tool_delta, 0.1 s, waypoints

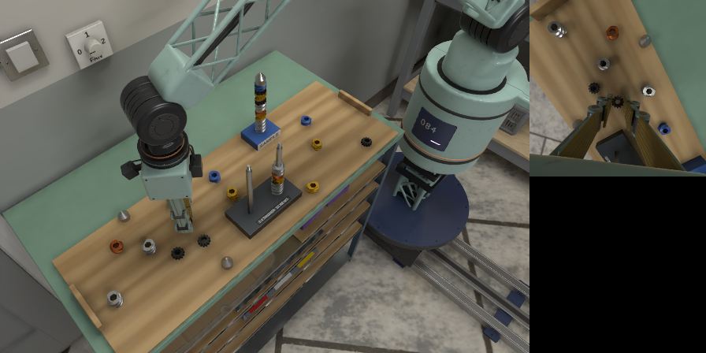R -180 799 480, -1 100 0, -10 0 99, 28. Camera 858, 0 80 60, 100 0 0

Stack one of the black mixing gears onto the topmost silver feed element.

R455549425500499478492
